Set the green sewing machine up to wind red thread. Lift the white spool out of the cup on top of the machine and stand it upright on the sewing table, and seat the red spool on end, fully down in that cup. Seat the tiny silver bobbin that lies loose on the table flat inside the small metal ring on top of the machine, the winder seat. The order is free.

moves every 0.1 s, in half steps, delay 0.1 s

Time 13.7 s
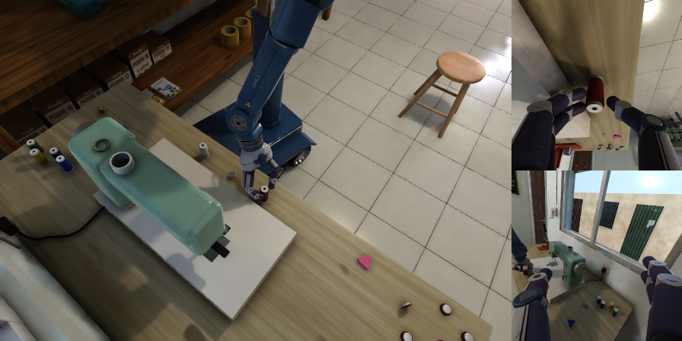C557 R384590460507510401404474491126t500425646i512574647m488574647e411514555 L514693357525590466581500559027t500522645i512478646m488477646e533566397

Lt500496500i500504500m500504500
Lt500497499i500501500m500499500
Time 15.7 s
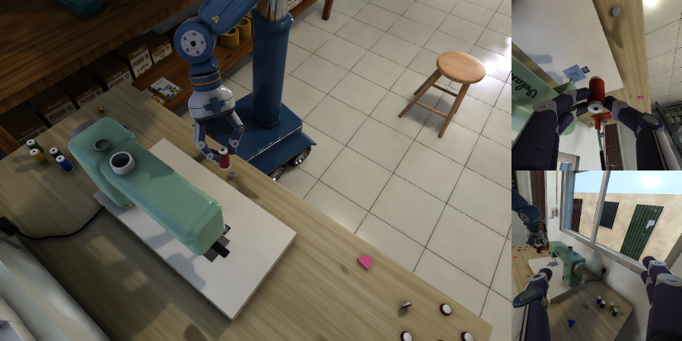C557 R384590460507510401404474491126t500425646i512574647m488574647e411514555 L486639351517590460593500538019t500519645i512483646m488483646e540539408

L434420486502518501500
L428424485500516500500
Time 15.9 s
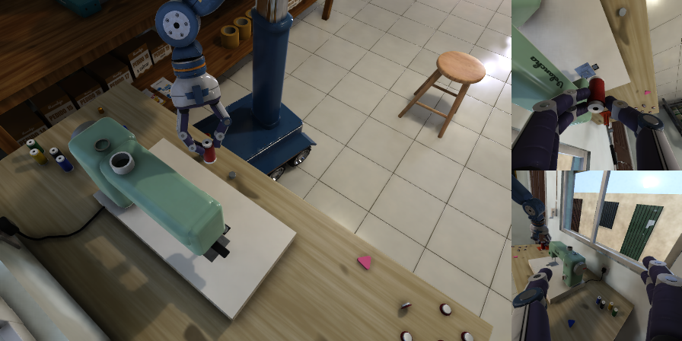C557 R384590460507510401404474491126t500425646i512574647m488574647e411514555 L478630349514590460595500532019t500518645i512483646m488483646e533532411

L423432484500514500500
L414442481500514500500
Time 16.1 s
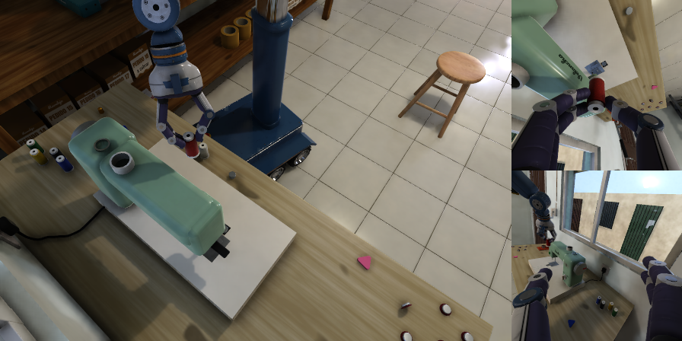C557 R384590460507510401404473491126t500425646i512574647m488574647e411514555 L469622348512590459596499526019t500518645i512483646m488483646e524527415

L407456479500514500500
L407474479499512502500
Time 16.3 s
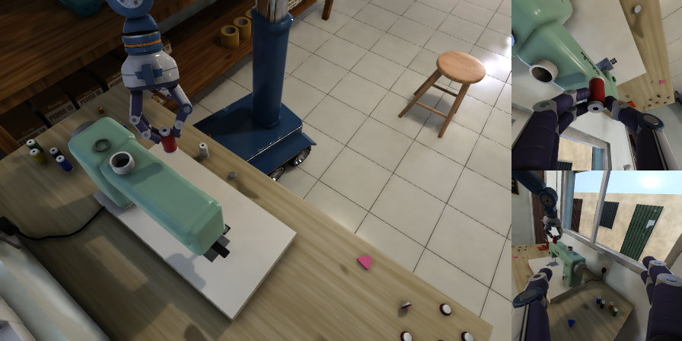C557 R384590460506510401404474491126t500425646i512574647m488574647e411514555 L459617345510590458598499521019t500518645i512483646m488483646e514524419

L411488482499510502500
L428500485501508503500
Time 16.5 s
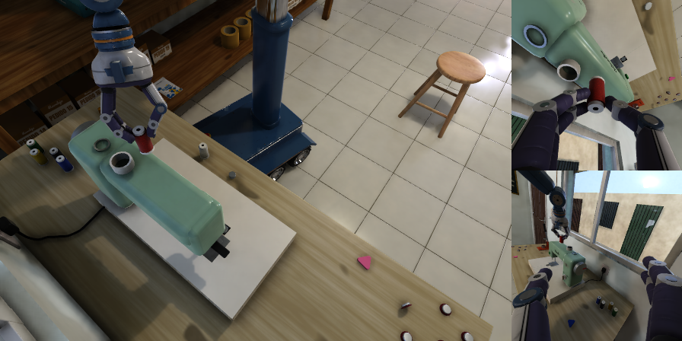C557 R384590460507510401404474491126t500425646i512574647m488574647e411514555 L448614343508590458599499517019t500518645i512483646m488483646e504525421

L448508490502506501500
L474510496
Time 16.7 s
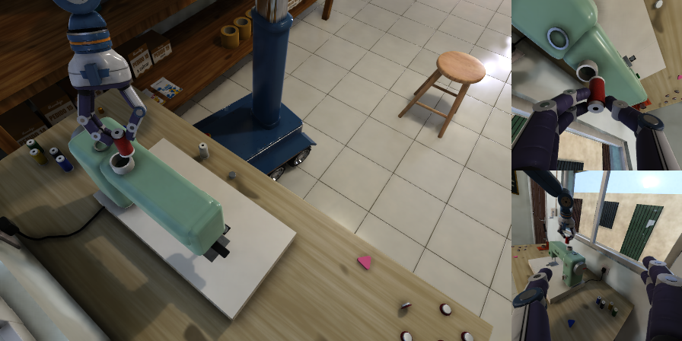C557 R384590460507510401404474491126t500425646i512574647m488574647e411514555 L440615341506591458599500514019t500518645i512483646m488483646e496528422

L496508500
hold
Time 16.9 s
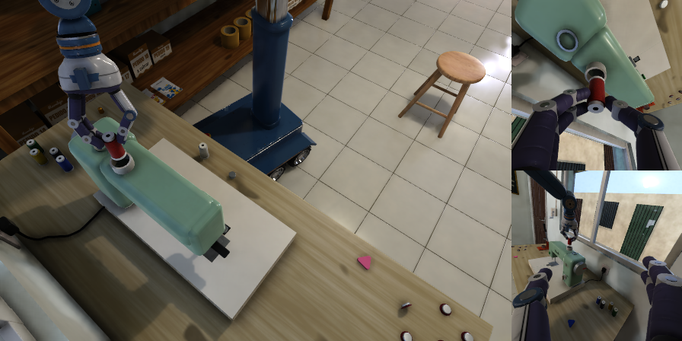C557 R384590460507510401404474491126t500425646i512574647m488574647e411514555 L437616341506591458599499513019t500518645i512483646m488483646e491531422

L511500502497500501500
hold
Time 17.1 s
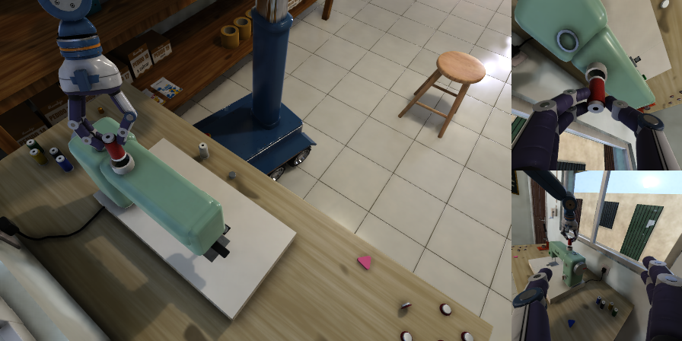C557 R384590460507510401404474491126t500425646i512574647m488574647e411514555 L437616340506591458599500513019t500518645i512483646m488483646e491531421

hold
hold
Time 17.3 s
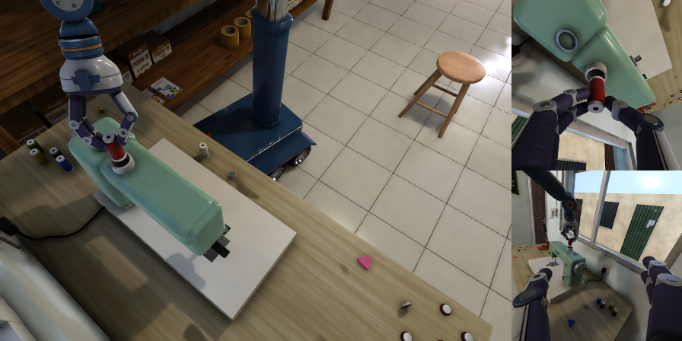C557 R384590460507510401404474491126t500425646i512574647m488574647e411514555 L437617340506590457599500513019t500518645i512483646m488483646e491531421

L507502500502498501500
L508508498503498502500
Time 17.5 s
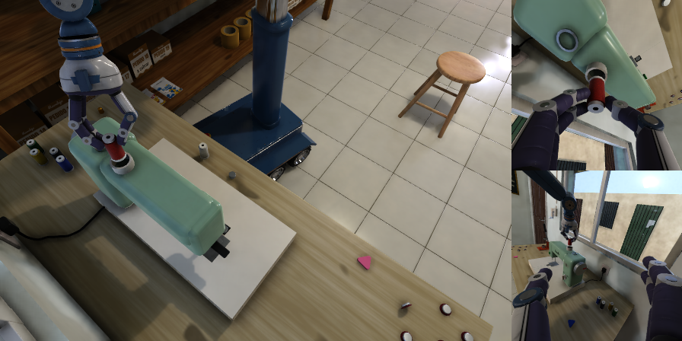C557 R384590460507510401404474491126t500425646i512574647m488574647e411514555 L437617340506590458599500513019t500518645i512483646m488483646e491531421

L510518499505500503500
L509524501
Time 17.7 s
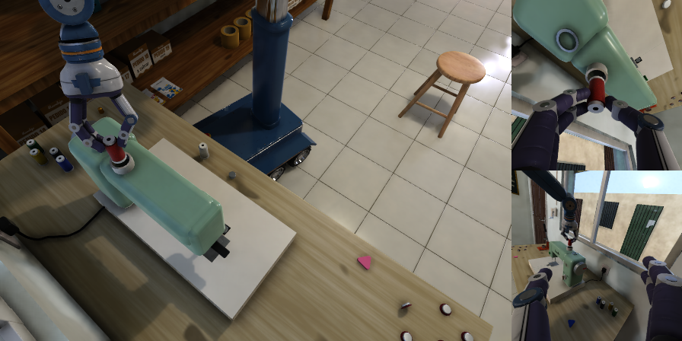C557 R384590460507510401404474491126t500425646i512574647m488574647e411514555 L437618340505591459599501513019t500518645i512483646m488483646e491532421

L508524502502498501500
L505520503
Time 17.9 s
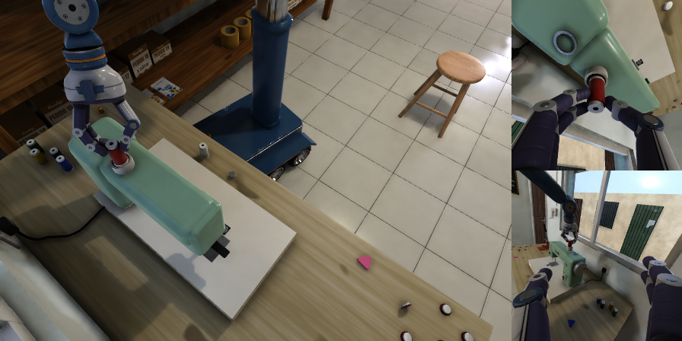C557 R384590460507510401404474491126t500425646i512574647m488574647e411514555 L437621340504592461599501513019t500518645i512483646m488483646e491533420

L507518504
L507516504t500491497i500508498m500507498
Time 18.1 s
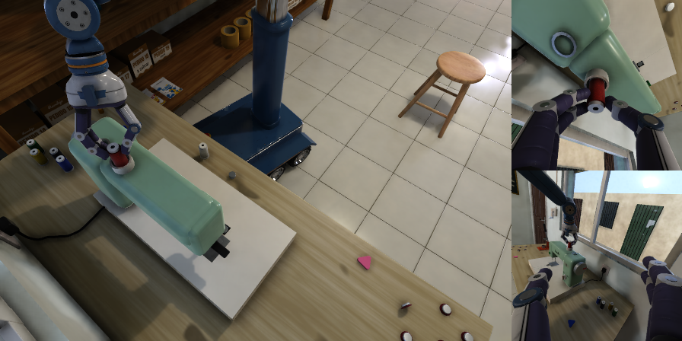C557 R384590460507510401404474491126t500425646i512574647m488574647e411514555 L437624340504592461599501514019t500518645i512483646m488483646e491535419

L510510503t500497499i500503499m500502499
Lt500501500i500499500m500499500
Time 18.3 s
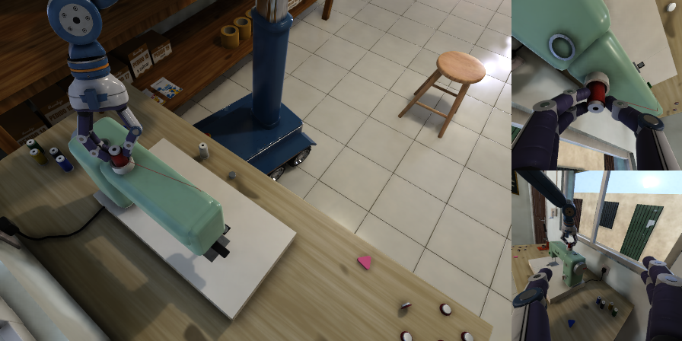C557 R384590460507510401404474491126t500425646i512574647m488574647e411514555 L437625340504592461599501514019t500519645i512483647m488482646e490535419

L508500502500500500500t500503500i500497500m500497500
Lt500505500i500495500m500495500
